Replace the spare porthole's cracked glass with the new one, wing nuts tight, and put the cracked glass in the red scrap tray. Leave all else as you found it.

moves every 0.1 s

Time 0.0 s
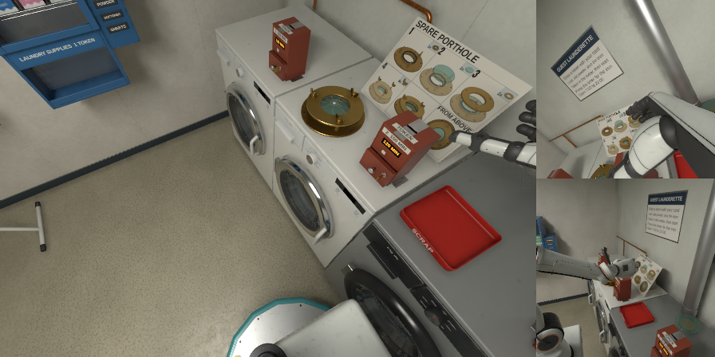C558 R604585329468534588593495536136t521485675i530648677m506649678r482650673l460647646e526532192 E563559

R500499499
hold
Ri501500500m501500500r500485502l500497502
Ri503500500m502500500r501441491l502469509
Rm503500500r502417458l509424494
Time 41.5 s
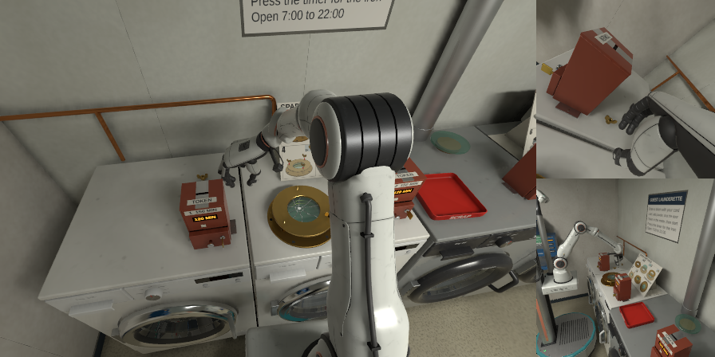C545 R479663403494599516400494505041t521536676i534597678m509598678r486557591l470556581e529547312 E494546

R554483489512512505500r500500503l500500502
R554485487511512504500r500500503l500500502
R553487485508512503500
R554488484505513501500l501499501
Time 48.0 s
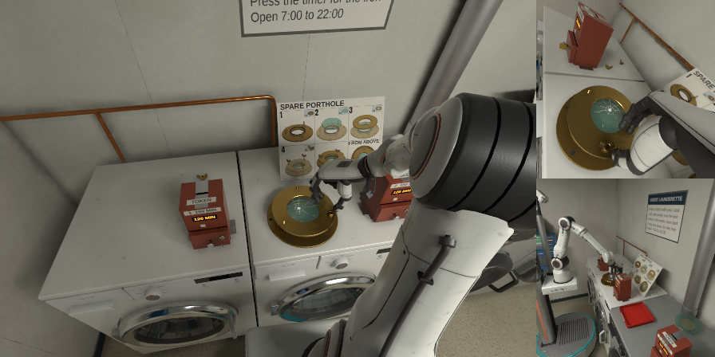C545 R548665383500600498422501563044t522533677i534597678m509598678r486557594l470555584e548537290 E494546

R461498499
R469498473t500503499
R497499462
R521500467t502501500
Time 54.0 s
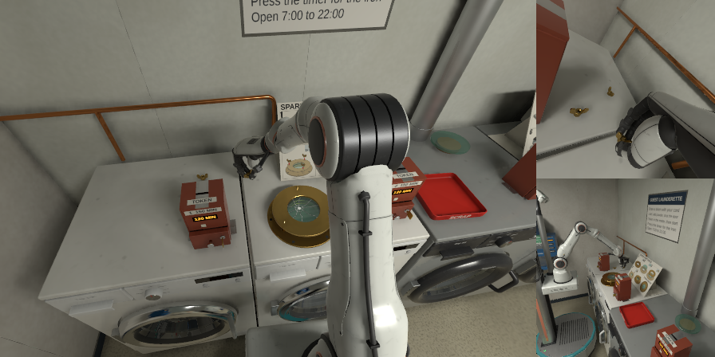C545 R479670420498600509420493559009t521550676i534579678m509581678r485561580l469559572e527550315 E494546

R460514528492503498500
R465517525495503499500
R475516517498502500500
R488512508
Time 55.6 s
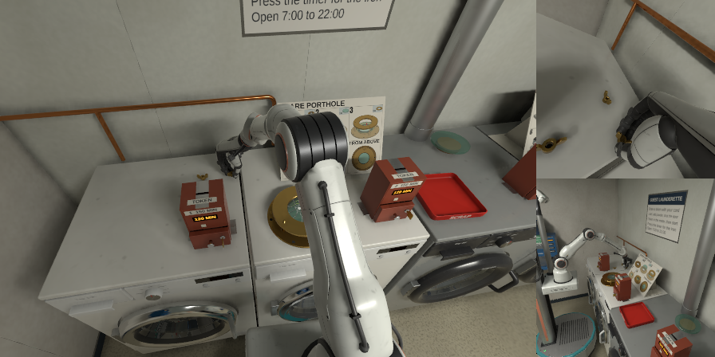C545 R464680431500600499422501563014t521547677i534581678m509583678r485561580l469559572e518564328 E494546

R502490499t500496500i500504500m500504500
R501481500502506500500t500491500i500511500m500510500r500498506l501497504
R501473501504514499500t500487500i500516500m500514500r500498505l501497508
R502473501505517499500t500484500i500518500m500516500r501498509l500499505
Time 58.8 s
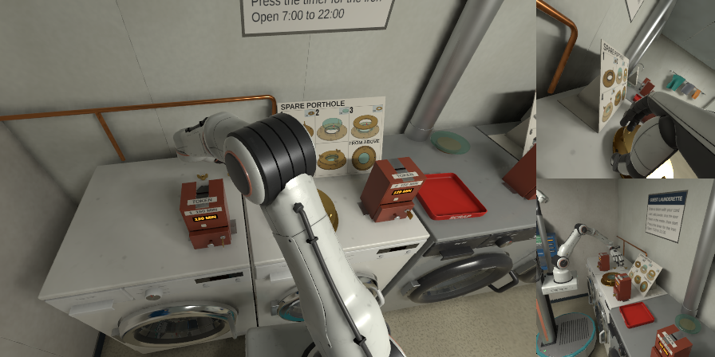C545 R499657405533594511592466521060t521526677i534607678m509607678r486558594l470555585e502556312 E494546

R522505473498536498500
R523508471498536498500
R521510471498532498500
R519512472498528498500
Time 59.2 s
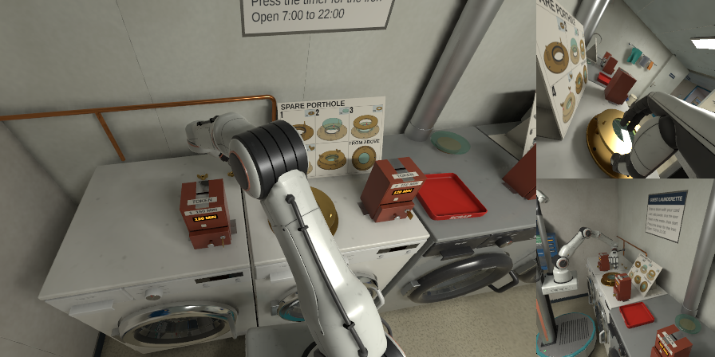C545 R508660392537593494589463474060t521526677i534607678m509607678r486558594l470555585e502564321 E494546

R513512478499521498500
R507508487499511499500
hold
hold
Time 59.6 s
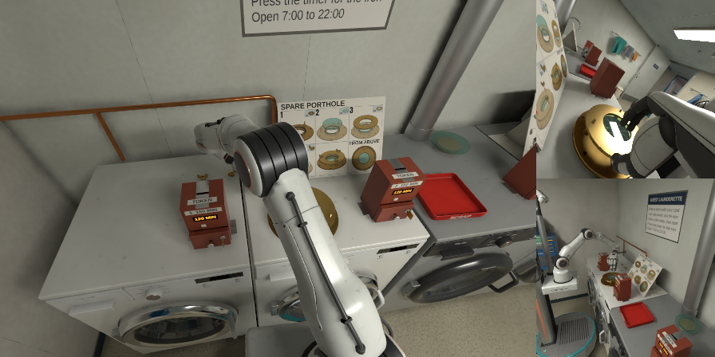C545 R510662388537592488584462462060t521526677i534607678m509607678r486558594l470555585e503567324 E494546

hold
hold
hold
R502500499
hold
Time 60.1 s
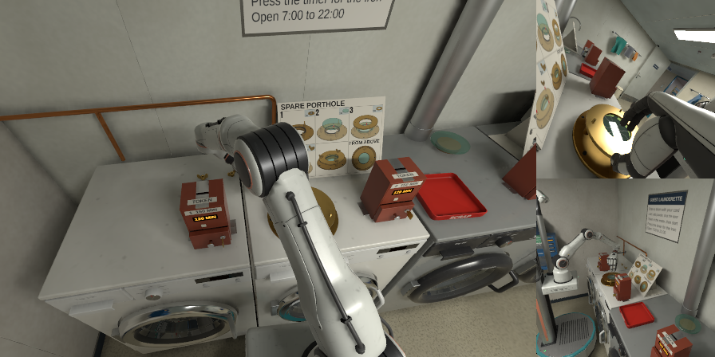C545 R511663388537592488584461462060t521526677i534607678m509607678r486558594l470555585e503567324 E494546

hold
hold
R502507499
R503514500500501500500
R504517500
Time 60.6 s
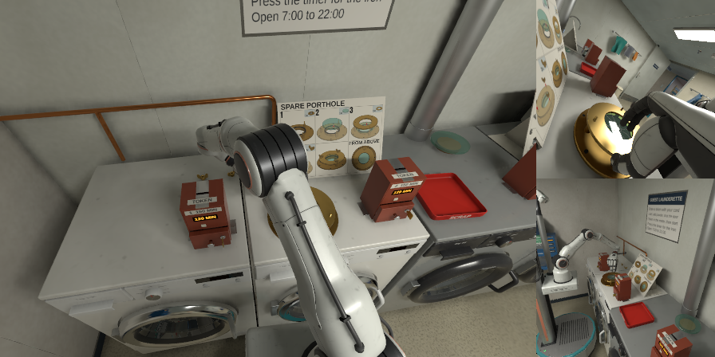C545 R511666388537592487584461462060t521526677i534607678m509607678r486558594l470555585e502569325 E494546

R503516500
R504512499500500501500
R504508498
R504506497
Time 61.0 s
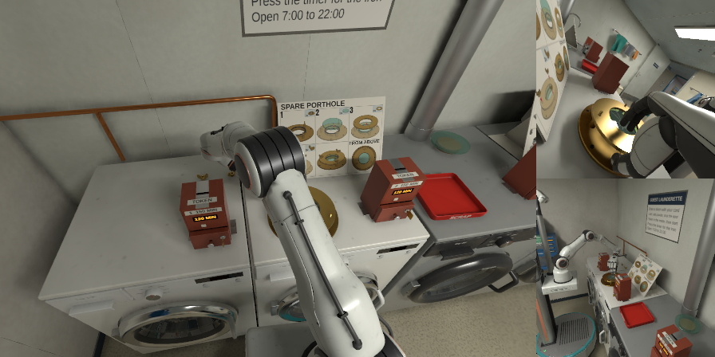C545 R512672388536592487584462461060t521526677i534607678m509607678r486558594l470555585e502571327 E494546

R504505498
hold
R502500499
hold
hold
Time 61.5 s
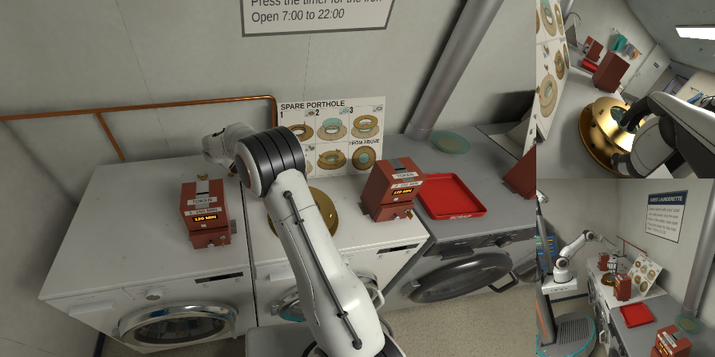C545 R513673387536592487584462462060t521526677i534607678m509607678r486558594l470555585e502571327 E494546

Rt500506500i500494500m500494500
Rt500511500i500489500m500488500
Rt500512500i500488500m500487500
Rt500501500i499500500m500497499
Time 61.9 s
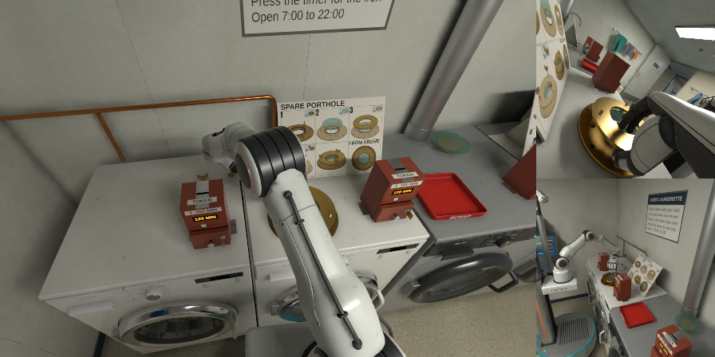C545 R513673387536592487584461462046t521532677i534597678m509601680r486558594l470555585e502571327 E494546

Rt501509498i499499499m499495497r500500498l500500498
Rt502519495i499494498m499491496r500500496l501500496
Rt502525493i499489497m499487495r500500496l501501496
Rt502523494r500500496l501501496
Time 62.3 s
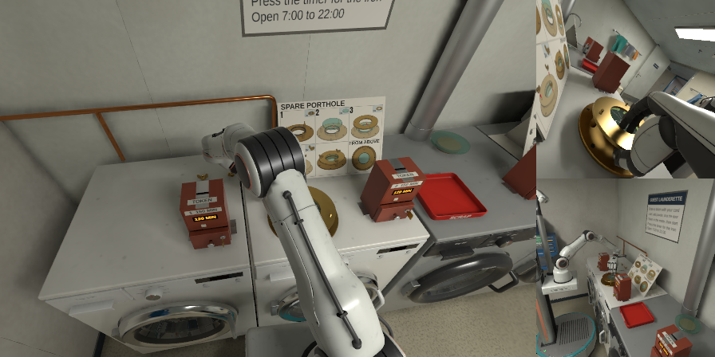C545 R513673387537592486584461462042t522536676i533598677m509600677r486557590l470556580e502571327 E494546

R502498499502500504500t502525493i499487497m500485496r500500496l501501496
R503495499504500509500t502524494r500501496
R504493499506500514500m499486497r500501496l500501497
R504491499507500518500t502525493m499487497r500501496l500501497
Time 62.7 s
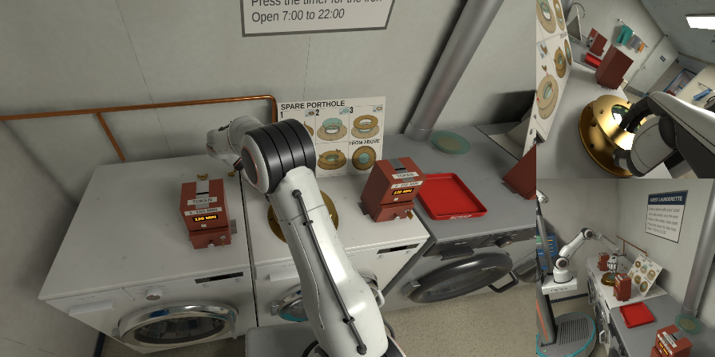C545 R514672387525596491588473461042t521535676i533597677m509599677r486558585l470557576e506565324 E494546

R504490499508500520500
R503489499508501520500t502526493i499489498r499501496l500501497
R502489499507501519500
R501490499507500519500
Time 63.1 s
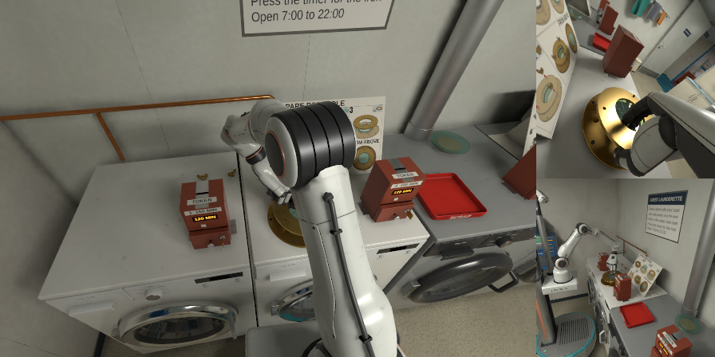C545 R513670387499600500591501459037t521539675i533597678m509598678r486559580l469559573e515553315 E494546

R501490499508500519500t502523494i499488497r500502499l500501499
R502490499507500519500
R503491499507500518500t501520495i498484496m499489497r500502499
R504491499506500518500
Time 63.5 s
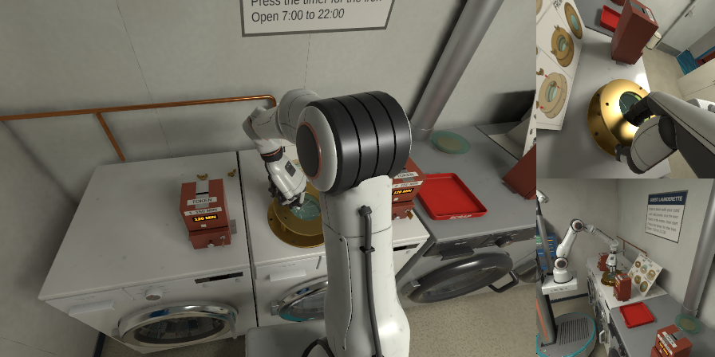C545 R511668388471595511586531460026t522545675i533594677m509589675r486561580l469560572e524544305 E494546

R505491498506499518500t501518495i498484497
R506491498507499517500t502520494i499486497m500496499
R506492498507499517500
R508492498507499517500t501516495i500491498m500500501
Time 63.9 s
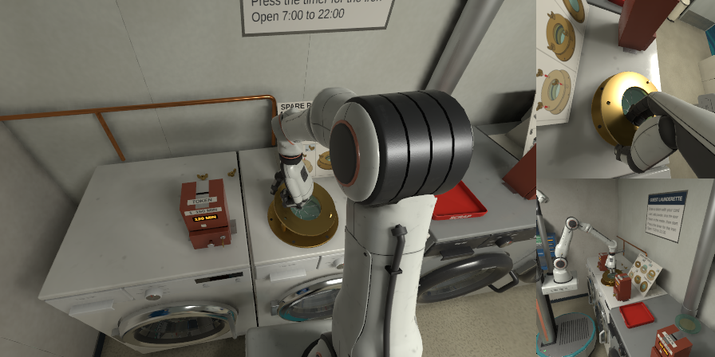C545 R511666388448583519575555464024t521544675i533591677m509586675r486561579l469560572e531539297 E494546

R509492497507499517500t501512497i500494499m500502502
R509492496507499517500t500508498i500496499m500504502
R510494496508499517500t500505499i499497500m500504501
R510495496508499516500t500502500i499497500m500503501
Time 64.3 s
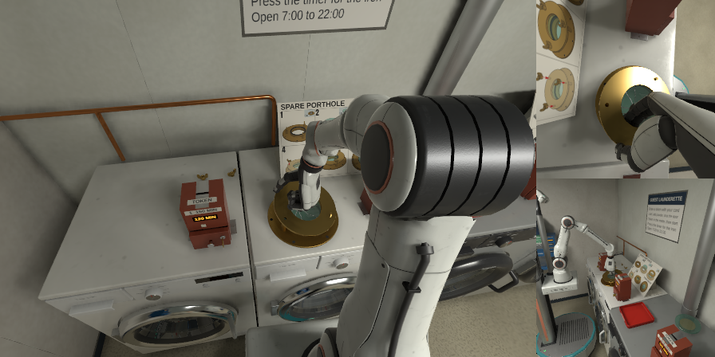C545 R513663387428564527558577472026t521547675i534596678m509593678r486561579l469560572e537536290 E494546

R507495497507500512500t501498501i500496500m500499500l501500501
R504496498t500493502i500496500m500499500r500497510l501497509
Rt500495501i500495499m500498499
R502497499500499499500i500493499
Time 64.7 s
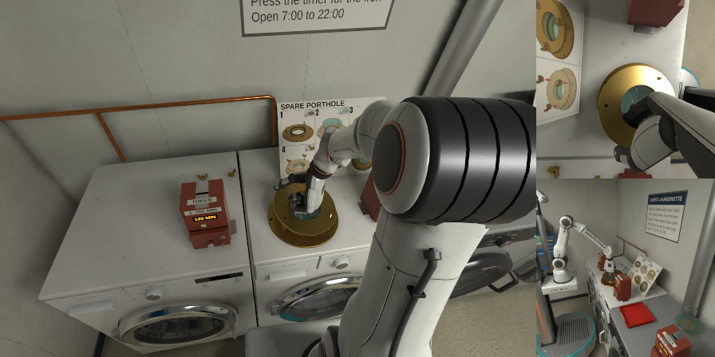C545 R513662387423556531550583475034t521541677i534598679m509595679r486558589l469556580e539536289 E494546

Ri499492498m500496498r500500503l500500502
Ri499491498r500500503l500500502
R501499499500500500500i499490498m500495497r500500503l500500502
Ri499490498r500500503l501500502
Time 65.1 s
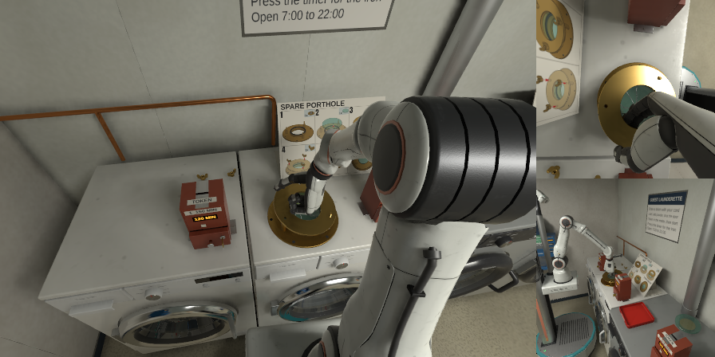C545 R513663387423555531549583475033t521541676i534595679m509594678r486558592l469556583e539536289 E494546

Rr500499502
Ri499490498m500496498l501499501
Rm500495498l500499501
Rt500503500i499495499m500499499
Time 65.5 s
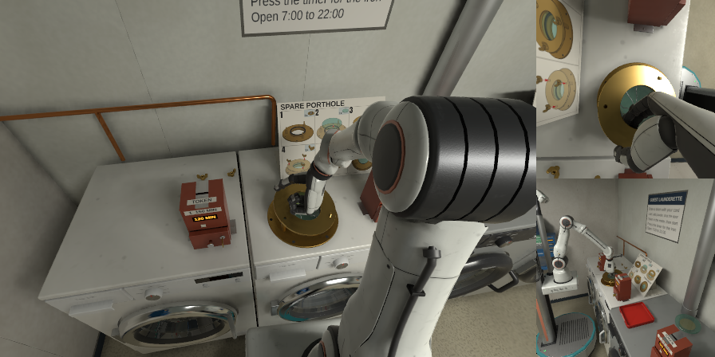C545 R513663387423555531550583475032t521541676i534594678m509593678r486557594l470555584e539536289 E494546

Rt500509500i499498499m499500500
Rt501503499i499496499m499498499
Rt501512496i499488497m499491497r500501497l501501498
Rt502521492i498481496m500485495r500500496l501501496
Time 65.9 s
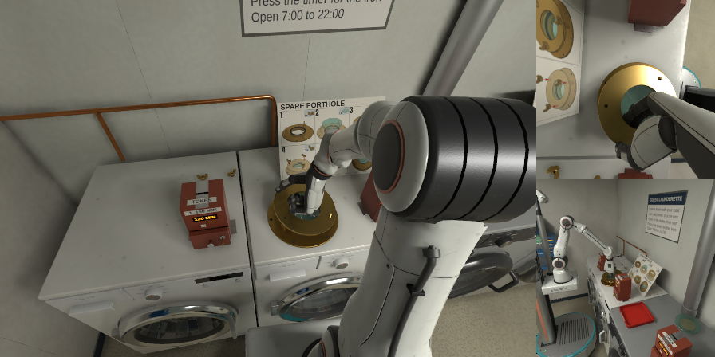C545 R513663387423555531550583475020t522552674i534594678m509593678r486558592l470556583e539536289 E494546

Rt503526490i497479494m499482493r500500496
Rt502517493r500500496l501501496
Rt502515494i498482495m499484494r500500496l501501497
Rr500501496l500501497
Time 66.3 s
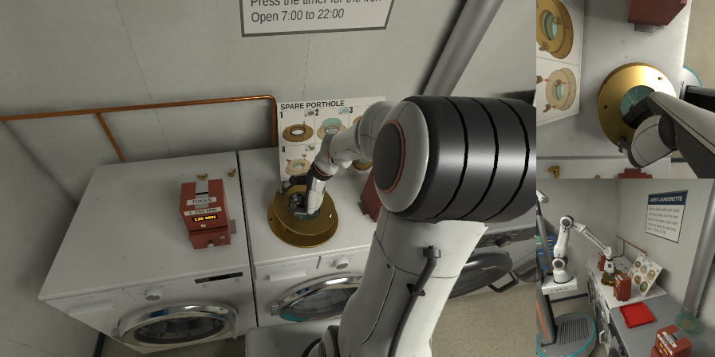C545 R513663387422555531549584475009t522560671i534590677m508590677r486557587l470557578e539536289 E494546

Rr500501496l500501497
Ri497483495r500501496l500501497
Rr499501496l500501497
R499496499499500497500r499501497l500501497
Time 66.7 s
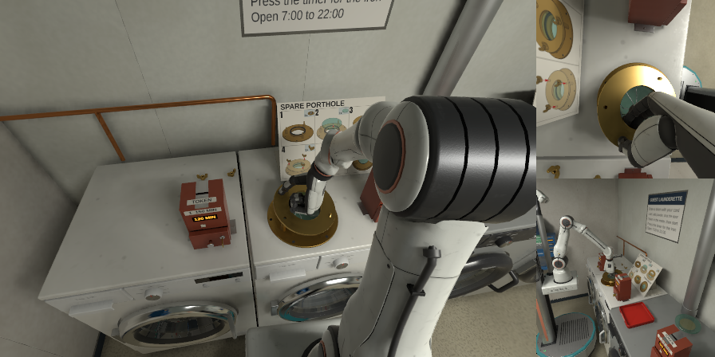C545 R513663387422555531549584475008t522560671i533590678m509589678r486559582l469559574e539536289 E494546

R498496500497500493500
R496496500495500490500r500502498
R495496501494500487500
R495495501493500486500
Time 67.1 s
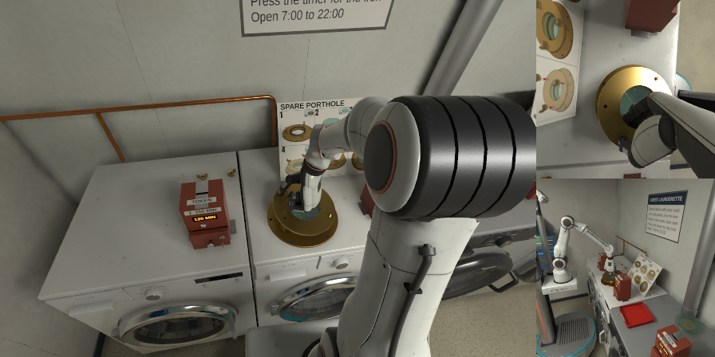C545 R512664387429565527559576471011t522561671i534595679m509592679r486560580l469559573e537536290 E494546

R496494502493500485500
R497493501494500486500
R498490501495500488500
R499488500496500491500
